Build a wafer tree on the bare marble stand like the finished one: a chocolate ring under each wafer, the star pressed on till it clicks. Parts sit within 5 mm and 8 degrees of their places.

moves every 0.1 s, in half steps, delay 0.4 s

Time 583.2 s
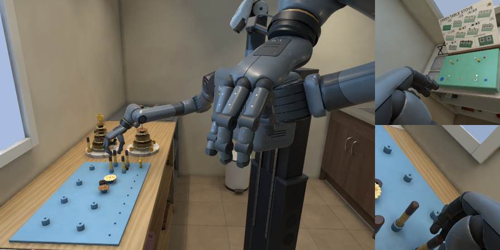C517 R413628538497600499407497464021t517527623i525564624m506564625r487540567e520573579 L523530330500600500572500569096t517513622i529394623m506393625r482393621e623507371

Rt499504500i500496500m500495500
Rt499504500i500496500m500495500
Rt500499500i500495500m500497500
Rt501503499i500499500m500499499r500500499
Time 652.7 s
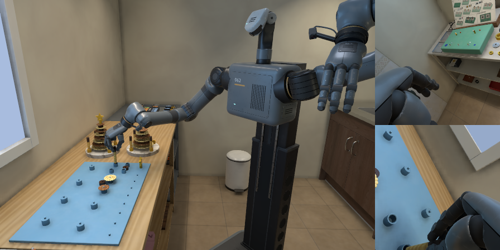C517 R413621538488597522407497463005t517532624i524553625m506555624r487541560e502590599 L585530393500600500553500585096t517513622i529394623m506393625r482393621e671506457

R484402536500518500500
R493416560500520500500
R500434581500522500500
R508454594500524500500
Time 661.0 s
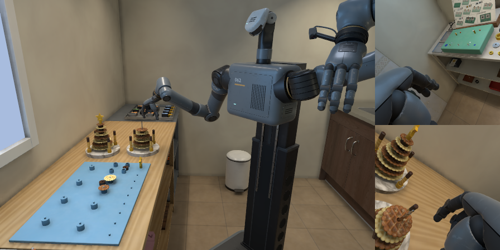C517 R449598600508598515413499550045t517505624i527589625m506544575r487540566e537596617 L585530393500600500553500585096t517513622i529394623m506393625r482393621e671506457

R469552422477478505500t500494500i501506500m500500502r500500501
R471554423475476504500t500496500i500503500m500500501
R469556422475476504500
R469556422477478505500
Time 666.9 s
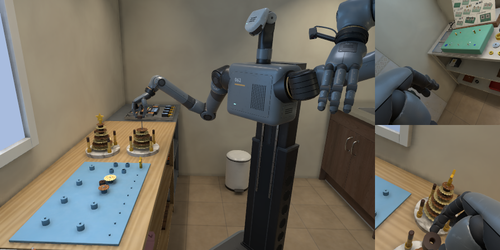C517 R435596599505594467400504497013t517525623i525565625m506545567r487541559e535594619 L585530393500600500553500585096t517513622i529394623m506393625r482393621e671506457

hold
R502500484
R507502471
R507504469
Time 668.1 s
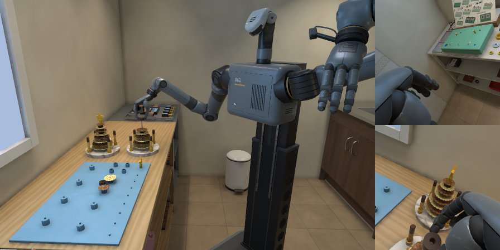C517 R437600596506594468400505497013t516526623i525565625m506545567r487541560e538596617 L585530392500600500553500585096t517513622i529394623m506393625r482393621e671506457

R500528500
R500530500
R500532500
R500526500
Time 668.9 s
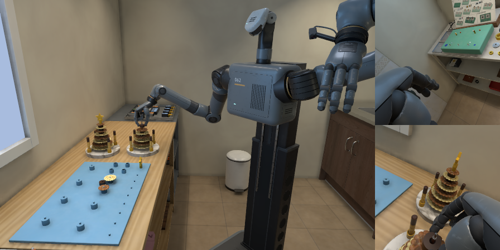C517 R437611596506594468400505497013t517525623i525564625m506545567r487541560e542598615 L585530393500600500553500585096t517513622i529394623m506393625r482393621e671506457

hold
R500498500500502500500t501502500i500498500
R500498500500504500500t499500500i500499500
Rt500499500i500501500
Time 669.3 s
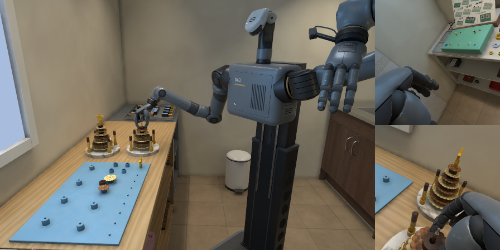C517 R437613596506594468400505497013t517525623i525564625m506545567r487541560e542598615 L585530393500600500553500585096t517513622i529394623m506393625r482393621e671506457

Rt500498500i500502500
Rt500498500i500503500
Rt500497500i500503500
Rt500492500i501509500m500499503r500499502
R500490498t500487500i501514500m500499505r500499504
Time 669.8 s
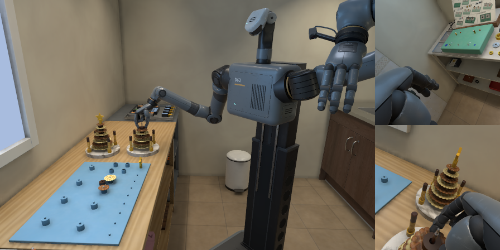C517 R437612596505594468400505498015t516524623i525565625m506545567r487541560e542599614 L585530392500600500553500585096t517513622i529394623m506393625r482393621e671506457

R499470494500498500500t501483500i502518500m500500505r500499505
R496458475t500483500i501517500m500500504r500500504
R488460444500502498500t500489500m500500503
R482474418500506500500t500495500
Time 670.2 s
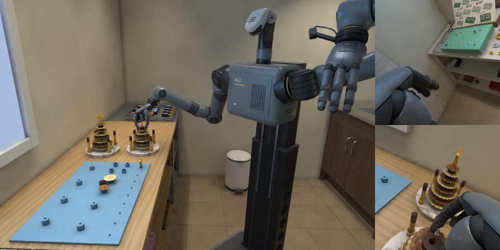C517 R437612596505594468400505498023t517519623i526572625m506544569r487541561e542599614 L585530393500600500553500585096t517513622i529394623m506393625r482393621e671506457

R478498408500508500500r500500501
R478518406500510500500
R478530408500512502500
R480534408500512502500
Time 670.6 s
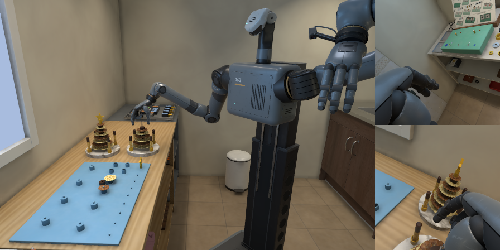C517 R436605589506594468400505498049t517502624i527590625m506544574r487541566e538598614 L585530393500600500553500585096t517513622i529394623m506393625r482393621e671506457

R480536410500512500500
R480536410500512502500
R480536408502512502500
R480536408502512500500
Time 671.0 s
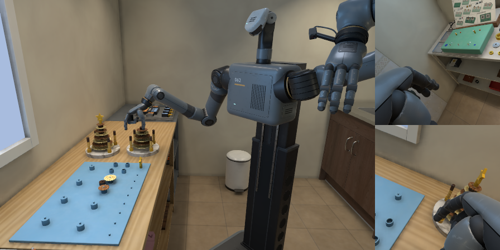C517 R431608569502595468400505506051t517501624i528591625m506544575r487541567e532601607 L585530392500600500553500585096t517513622i529394623m506393625r482393621e671506457

R480536410500512500500
R480538410500512502500
R480538410500512502500
R480536410500512502500
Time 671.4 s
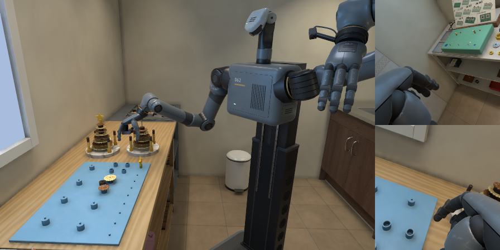C517 R427617546498595469401504517051t517501624i528591625m506544575r487541567e525605593 L585530393500600500553500585096t517513622i529394623m506393625r482393621e671506457

R480538410500512500500
R479540412500510500500
R481542416500506502500
R485540429500504502500
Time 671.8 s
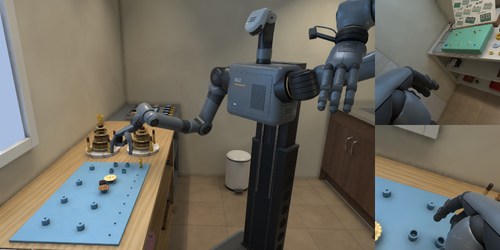C517 R422625525495595469403503526051t517501624i528591625m506544575r487541567e521606579 L585530393500600500553500585096t517513622i529394623m506393625r482393621e671506457

R489536452
R494526475
hold
R500502500
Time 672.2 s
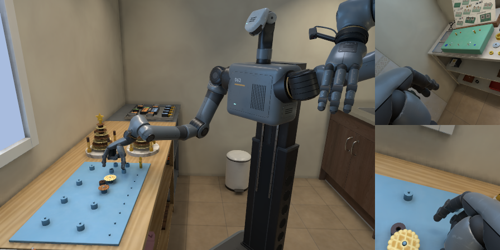C517 R418634506492595470405502532051t517501624i528591625m506544575r487541567e516604566 L585530392500600500553500585096t517513622i529394623m506393625r482393621e671506457

hold
hold
R500506498t500505500i500497500e492498511
R500512498t500511500i499491500e492498515
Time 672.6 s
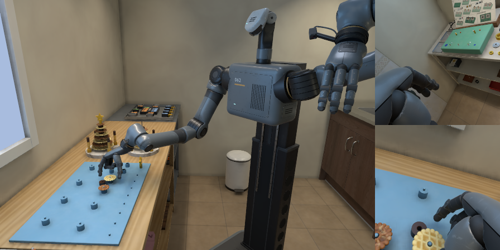C517 R417638501492595470405502532051t517501624i528591625m506544575r487541567e515604563 L585530392500600500553500585096t517513622i529394623m506393625r482393621e671506457

R500510500t500512500i499490500e496500510
Rt500511500i499490500e499500504
Rt500499500i500500499
Rt500503500i500497500m500500499r500500499
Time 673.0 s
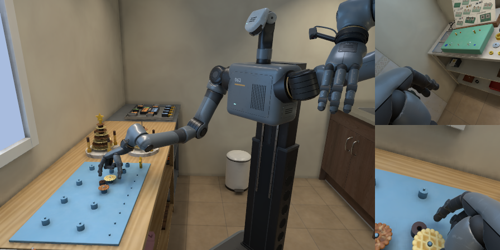C517 R417639501492595470405502532048t517503624i527590625m506544575r487541567e514603565 L585530392500600500553500585096t517513622i529394623m506393625r482393621e671506457

Rt500504500i500497500m500500497r500500497
R500500500t500507500i499494500
Rt501507499i500494499m500500497r500500497
Rt501508499i500494499m500500497r500500497
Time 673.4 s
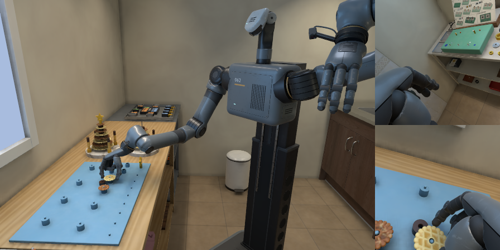C517 R417640501492595470405502532035t517511624i527581625m506544575r487541567e514603565 L585530392500600500553500585096t517513622i529394623m506393625r482393621e671506457

Rm500500497
Rm500500497r500500497
Rm500500497r500500497
Rm500500497
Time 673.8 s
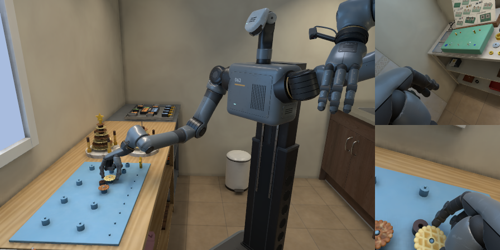C517 R418640501492595470405502532030t517514623i526578625m506544570r487541562e514603565 L585530392500600500553500585096t517513622i529394623m506393625r482393621e671506457

hold
R500496500m500501498r500501499
R500492500
R500486500
R502478502
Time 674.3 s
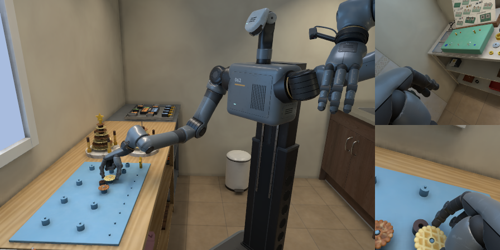C517 R418640501492595470405502532030t517514623i526578625m506544567r487541559e514603565 L585530392500600500553500585096t517513622i529394623m506393625r482393621e671506457

R502456512
R504436527
R508430550500494500500
R513434571500488500500
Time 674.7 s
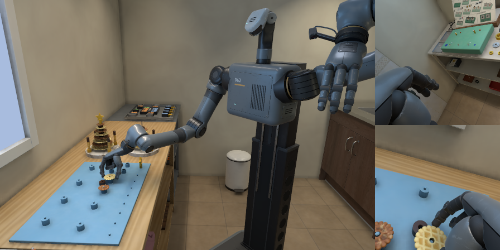C517 R418638501492595470405502532030t517515623i526578625m506545565r487542558e513603565 L585530392500600500553500585096t517513622i529394623m506393625r482393621e671506457

R515444585500486500500
R516452594502486500500
R517462598502484500500e519500574
R517468598500482500500
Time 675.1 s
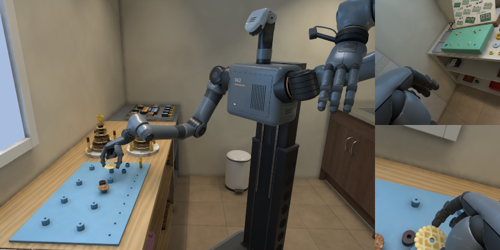C517 R419625509492595470404502530030t517515623i526578625m506545565r487542558e515604572 L585530392500600500553500585096t517513622i529394623m506393625r482393621e671506457

R517470598500480500500
R517470600500480500500
R517472600500482500500
R515472599500482500500
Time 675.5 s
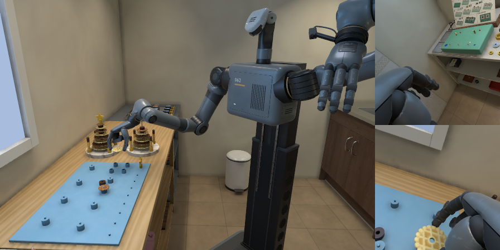C517 R422615530496595469402501518030t517515623i526578625m506545565r487542558e519604588 L585530392500600500553500585096t517513622i529394623m506393625r482393621e671506457

R515470597502482498500
R517470598502482498500
R517472598500482500500
R517472600500482500500
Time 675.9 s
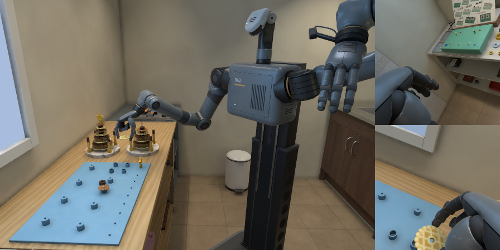C517 R425609549499595469400501505030t517515623i526578625m506545565r487542558e523603598 L585530393500600500553500585096t517513622i529394623m506393625r482393621e671506457

R517472600500484500500
R517476600500486500500
R517482598500488500500
R516488592502492500500
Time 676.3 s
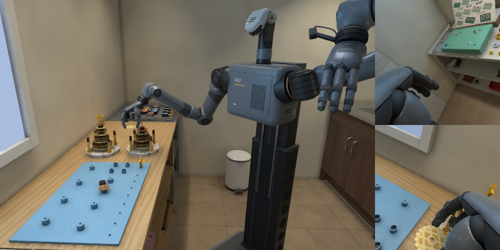C517 R428602571504595469400501491030t517515623i526578625m506545565r487542558e527599610 L585530392500600500553500585096t517513622i529394623m506393625r482393621e671506457

R511504571502496498500
R507516546
R503512521500500500500
hold
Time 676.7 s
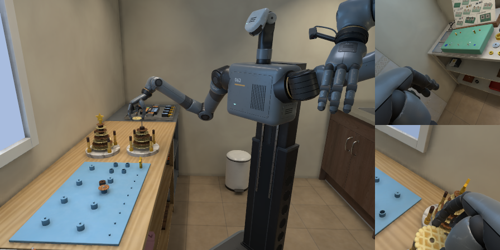C517 R432597596507595470402501479030t517515623i526578625m506545565r487542558e531593619 L585530393500600500553500585096t517513622i529394623m506393625r482393621e671506457

hold
hold
R507502479
R516504462
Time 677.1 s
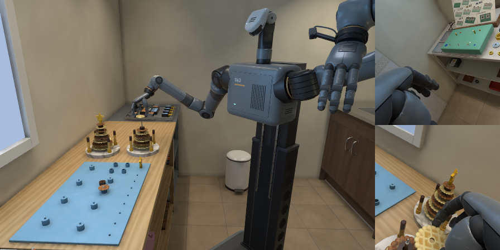C517 R433599604508595470403501478030t517515623i526578625m506545565r487542558e533593620 L585530393500600500553500585096t517513622i529394623m506393625r482393621e671506457

R516508462
R513510468498500498500
R507512481
R501514494
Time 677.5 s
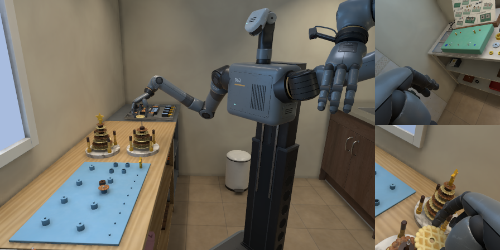C517 R435599601508595470403501478030t517515623i526578625m506545565r487542558e534594619 L585530393500600500553500585096t517513622i529394623m506393625r482393621e671506457

R500516502
R500518502
R500518500
R500520500
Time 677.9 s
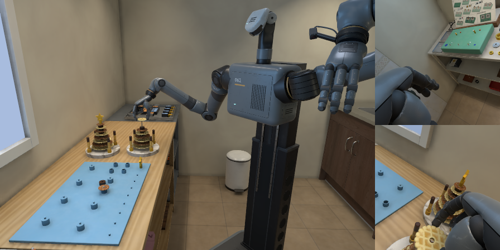C517 R437601596509595470402502478030t517515623i526578625m506545565r487542558e536596618 L585530392500600500553500585096t517513622i529394623m506393625r482393621e671506457

R500524500
R500526500
R500524500
R500518500
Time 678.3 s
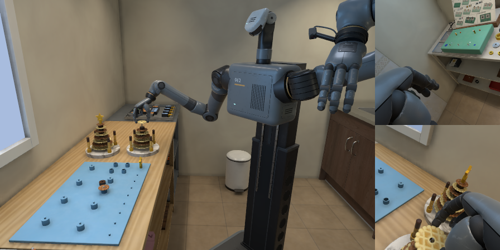C517 R437605596509595470403502478030t517515623i526578625m506545565r487542558e538596617 L585530393500600500553500585096t517513622i529394623m506393625r482393621e671506457

R500510500
hold
hold
R500500500500502500500t500504500i500496500
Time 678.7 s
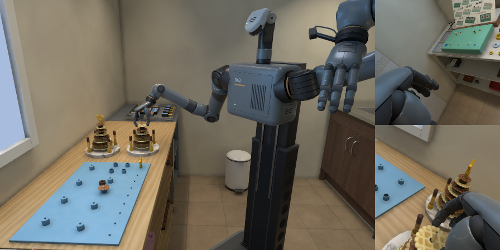C517 R437611596509595470403502478030t517515623i526578625m506545565r487542558e539597616 L585530393500600500553500585096t517513622i529394623m506393625r482393621e671506457

R500500500500504500500t500501500i500498500
Rt500499500i500501500
R500500500t500499500i500501500
Rt500498500i500502500
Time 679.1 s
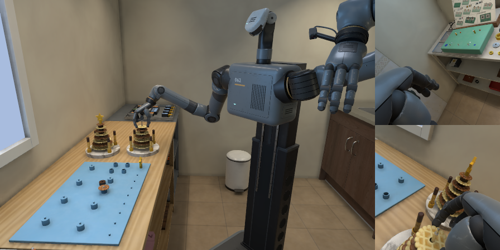C517 R437611596509595470402502478030t517515623i526578625m506545565r487542558e539598616 L585530392500600500553500585096t517513622i529394623m506393625r482393621e671506457

Rt500497500i500502500
Rt500494500i500506500m500500502r500500501
R497490491t501493500i501507500m500499505r500499505
R494472475500498502500m500499507
R486470449500502500500i500502500m500499507r500499506
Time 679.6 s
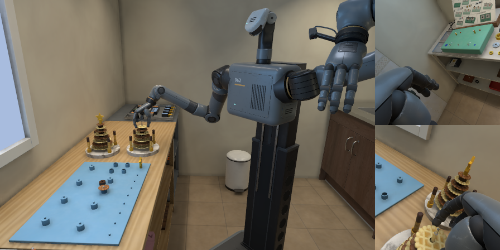C517 R437611596508595470402502480034t516512623i527580625m506545565r487542558e540598616 L585530393500600500553500585096t517513622i529394623m506393625r482393621e671506457

R478486420498512500500t500499500
R473506401498520500500m500500503r500500503
R473520397498526498500
R473526399498530498500r500500501
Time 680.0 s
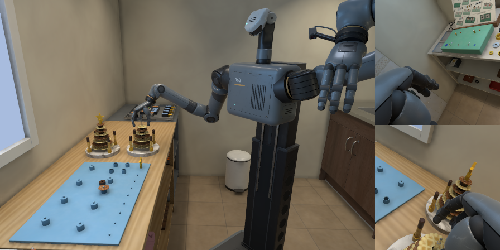C517 R436607590508595469402502480043t517506623i527587625m506544572r487540563e537598615 L585530393500600500553500585096t517513622i529394623m506393625r482393621e671506457

R473530401500532500500
R473532403500532500500
R473532401498534500500
R473534401498534500500
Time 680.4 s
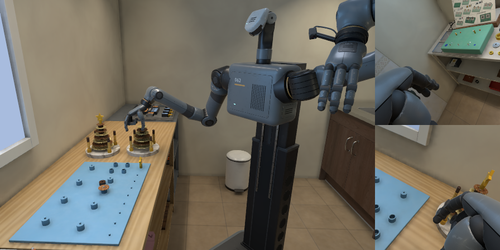C517 R430611568503595468400503499043t517505623i527587625m506543575r487540566e532602605 L585530392500600500553500585096t517513622i529394623m506393625r482393621e671506457

R473534401498534500500
R473532401498534500500
R473530399500534498500
R475532399500532498500e455486438
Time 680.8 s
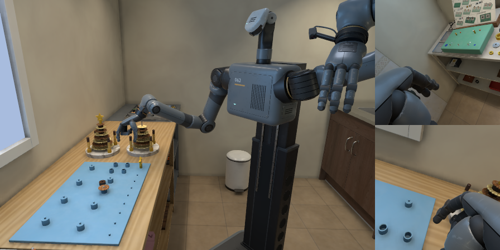C517 R425617548496594467402504521043t517505623i527587625m506544575r487540566e528606593 L585530393500600500553500585096t517513622i529394623m506393625r482393621e671506457

R475534401498528500500e451480450
R472536405498526500500e447474451
R474538405498522500500e450470442
R478538422500514500500e462472448
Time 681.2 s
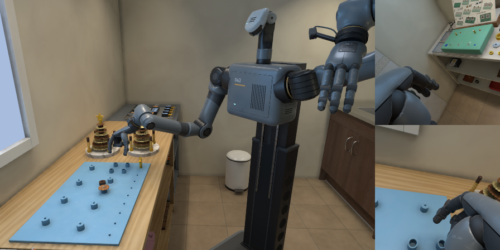C517 R419625522488594469412505548043t517505623i527587625m506544575r487540566e519606572 L585530392500600500553500585096t517513622i529394623m506393625r482393621e671506457

R487536443e470478471
R492526470e481488491
R497510493498500500500e492496501
hold
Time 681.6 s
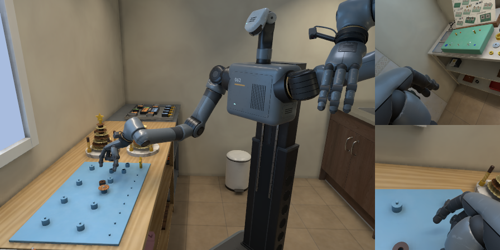C517 R414632504484594471421505561043t517505623i527587625m506544575r487540566e511601562 L585530393500600500553500585096t517513622i529394623m506393625r482393621e671506457

hold
R500500500
R497506495t500505500i500494500
R492516489t500510500i499489500
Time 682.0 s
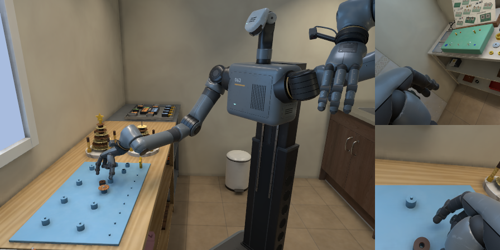C517 R412637499483594471422505562043t517505623i527587625m506544575r487540566e506598558 L585530392500600500553500585096t517513622i529394623m506393625r482393621e671506457

R490524488t500511500i499488500
R491526491t500510500i499488500
R495522493t500508500i499488500
R498516498t500507500i500495500
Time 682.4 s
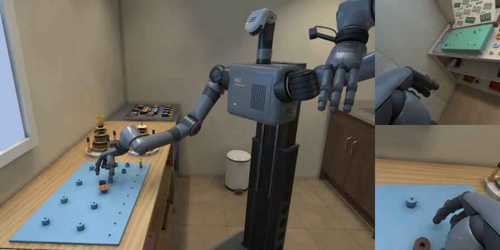C517 R411638498483594471421505562037t517509623i527582625m506544575r487540566e506597557 L585530392500600500553500585096t517513622i529394623m506393625r482393621e671506457

R500512500t500508500i500494500
Rt500499500i500498500
Rt500502499i499493498m500500499r500500499
Rt500507498i499489497m500500497r500500497
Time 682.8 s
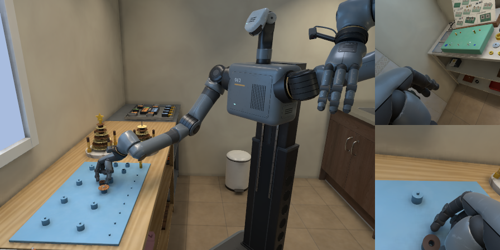C517 R410643496484594471421505562019t517520623i525568625m506544575r487540566e505596555 L585530392500600500553500585096t517513622i529394623m506393625r482393621e671506457

Rt500510498i499489497
Rt500508499i499492498m500500497r500500497
Rt501504500i500496500m500500497r500500497
Rt501503500i500497500m500500497
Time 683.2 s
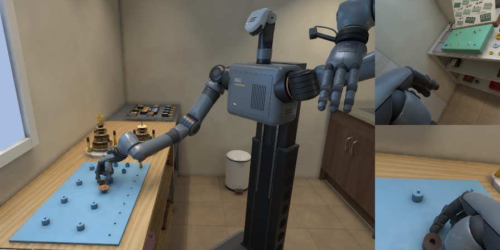C517 R410644496483594471421505562014t517523623i525563624m506544574r487540565e505596555 L585530392500600500553500585096t517513622i529394623m506393625r482393621e671506457

Rm500500497r500501497
hold
hold
Rt501504499i500495498m500500499
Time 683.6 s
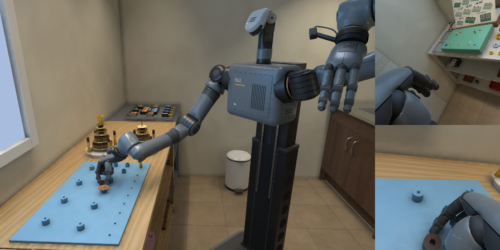C517 R410644496483594471421505562013t517523623i525562625m506544570r487540562e505596555 L585530392500600500553500585096t517513622i529394623m506393625r482393621e671506457

Rt501505499i500494498m500501498
Ri500496498r500501499
Rt500503499i500497499
R500498500
R500494500t500503500m500500501r500500501
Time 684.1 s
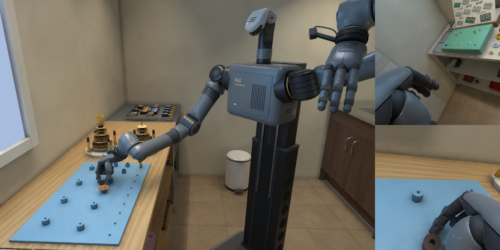C517 R410644496483594471421505562014t517523623i525562625m506544567r487541560e505597555 L585530392500600500553500585096t517513622i529394623m506393625r482393621e671506457

R502486498t501504500i500496499r500499501
R502478500
R504470515
R510460540
